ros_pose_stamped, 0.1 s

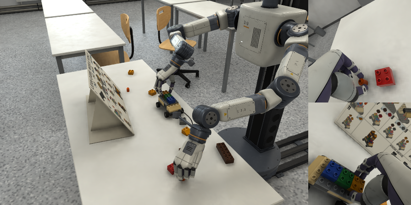R 604 -15 840, 2 3 -100, 100 -1 2, 31, tips 15 23 124, 24 69 126, 6 69 125, -10 43 56, -22 42 51. L 755 441 782, 0 0 -100, -87 -49 0, 5, tips 15 -31 124, 15 -60 126, 6 -43 74, -10 -40 66, -22 -39 60. Base. Camera 1066 959 1455, -32 -78 -53, -92 39 -2
right_pose: {position: {x: 0.6036, y: -0.0153, z: 0.8403}, orientation: {x: -0.711, y: -0.703, z: -0.020, w: 0.003}}
right_gripper: {position: 0.0311}
right_thumb: {thumb_x: 0.0148, thumb_y: 0.0229, thumb_z: 0.1241}
right_index: {index_x: 0.0235, index_y: 0.0688, index_z: 0.1258}
right_middle: {middle_x: 0.0064, middle_y: 0.0693, middle_z: 0.1250}
right_ring: {ring_x: -0.0099, ring_y: 0.0426, ring_z: 0.0556}
right_little: {little_x: -0.0217, little_y: 0.0415, little_z: 0.0511}
left_pose: {position: {x: 0.7552, y: 0.4412, z: 0.7821}, orientation: {x: 0.863, y: -0.505, z: 0.002, w: 0.001}}
left_gripper: {position: 0.0053}
left_thumb: {thumb_x: 0.0149, thumb_y: -0.0315, thumb_z: 0.1243}
left_index: {index_x: 0.0155, index_y: -0.0601, index_z: 0.1258}
left_middle: {middle_x: 0.0064, middle_y: -0.0435, middle_z: 0.0741}
left_ring: {ring_x: -0.0100, ring_y: -0.0401, ring_z: 0.0662}
left_little: {little_x: -0.0216, little_y: -0.0391, little_z: 0.0595}
base: {forward: 0.0000, left: 0.0000, turn_left: 0.000}

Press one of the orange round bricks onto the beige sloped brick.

right_pose: {position: {x: 0.6042, y: -0.0158, z: 0.8525}, orientation: {x: -0.711, y: -0.703, z: -0.021, w: 0.003}}
right_gripper: {position: 0.0457}
right_thumb: {thumb_x: 0.0148, thumb_y: 0.0159, thumb_z: 0.1241}
right_index: {index_x: 0.0235, index_y: 0.0769, index_z: 0.1258}
right_middle: {middle_x: 0.0064, middle_y: 0.0768, middle_z: 0.1250}
right_ring: {ring_x: -0.0099, ring_y: 0.0421, ring_z: 0.0586}
right_little: {little_x: -0.0217, little_y: 0.0410, little_z: 0.0541}
left_pose: {position: {x: 0.7551, y: 0.4401, z: 0.7939}, orientation: {x: 0.863, y: -0.505, z: 0.003, w: 0.001}}
left_gripper: {position: 0.0012}
left_thumb: {thumb_x: 0.0154, thumb_y: -0.0345, thumb_z: 0.1238}
left_index: {index_x: 0.0164, index_y: -0.0564, index_z: 0.1247}
left_middle: {middle_x: 0.0063, middle_y: -0.0439, middle_z: 0.0744}
left_ring: {ring_x: -0.0100, ring_y: -0.0402, ring_z: 0.0665}
left_little: {little_x: -0.0212, little_y: -0.0391, little_z: 0.0598}
base: {forward: -0.0002, left: 0.0000, turn_left: 0.000}
